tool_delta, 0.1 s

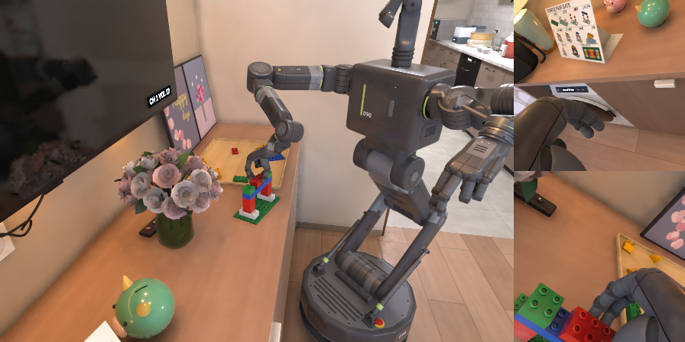R 0 565 1003, -2 100 -1, -87 -1 49, 25, tips 15 26 124, 24 66 125, 6 66 125, -10 43 55, -22 42 51. L 392 364 546, 0 100 0, 84 0 54, 77, tips 15 0 124, 24 -93 126, 6 -93 125, -10 -40 66, -21 -39 60. Base. Camera 692, 0 47 88, 100 0 0

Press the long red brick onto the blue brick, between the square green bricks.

R498501501500500500485t504532487i498482494m500483493r500500500l501500501 L500500500500500500499t500500500i500499500m500500500r500500499l500500500 B500500500
